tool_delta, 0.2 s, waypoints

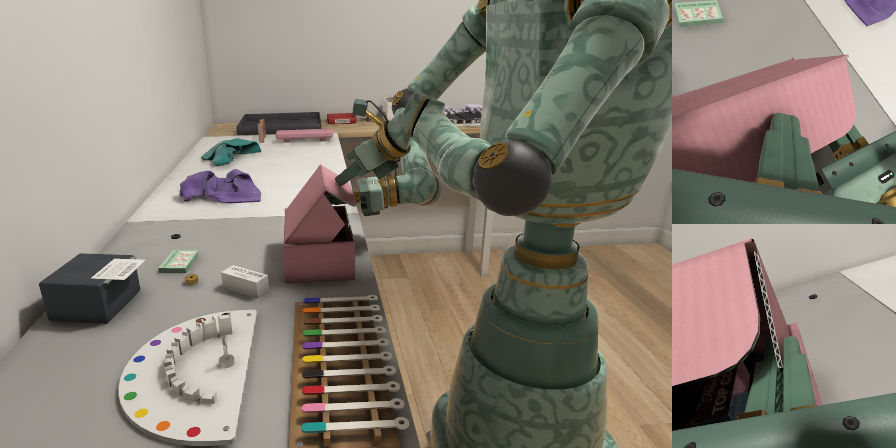R -30 364 1056, -99 11 -2, -1 4 100, 2. L 7 291 972, -65 63 43, 54 -1 84, 0. Base. Camera 468, -1 37 93, 100 2 0

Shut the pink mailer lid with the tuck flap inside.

R501501499500499501501 L493499508500500500503 B500500500
